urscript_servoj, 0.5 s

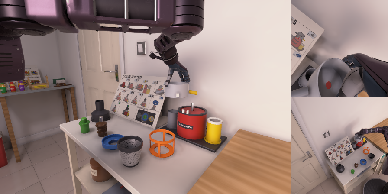R joints 86 72 -94 94 54 -66 70, 528 -426 252, 0 0 -100, 79 -61 0, 81, tips 13 -20 98, 18 99 99, 3 98 101, -10 95 99, -24 89 85. Torso joints 713. Base. Camera -184 -457 367, 94 24 -24, 24 -97 -2
servoj([1.5094, 1.2563, -1.6405, 1.6444, 0.9365, -1.1571, 1.2187])
rq_move(0)
set_thumb([0.013, -0.020, 0.098])
set_index([0.018, 0.099, 0.099])
set_middle([0.003, 0.098, 0.101])
set_ring([-0.010, 0.095, 0.099])
set_little([-0.024, 0.089, 0.085])
set_torso([0.713])
set_base([0.000, 0.000, 0.0000])

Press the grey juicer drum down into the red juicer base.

servoj([1.4902, 1.1811, -1.6088, 1.4456, 0.9112, -1.3136, 1.4200])
set_thumb([0.011, -0.014, 0.100])
set_index([0.017, 0.087, 0.103])
set_middle([0.003, 0.091, 0.103])
set_ring([-0.009, 0.089, 0.101])
